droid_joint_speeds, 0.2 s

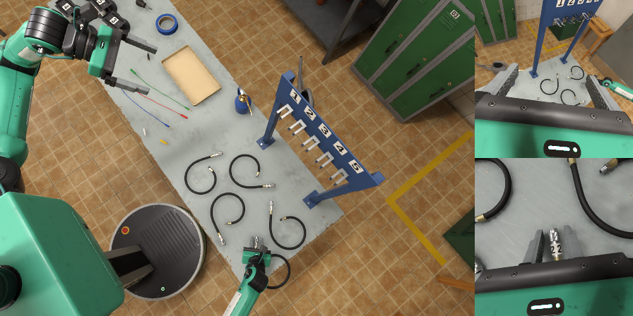R joints -2 36 -23 92 -123 43 -39, 511 -280 20, 44 45 -78, 71 -70 0, 32. L joints 57 63 -19 126 -90 73 19, 528 253 665, 61 -60 -52, -64 -76 11, 110. Torso joints 833. Camera 478 -174 1288, 14 18 -97, 80 -60 0

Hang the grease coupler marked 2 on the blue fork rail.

[0.01, -0.02, -0.02, -0.04, 0.00, -0.02, -0.02, 0.71, 0.00, 0.00, 0.00, 0.00, 0.00, 0.00, 0.00, 0.00, 0.000]
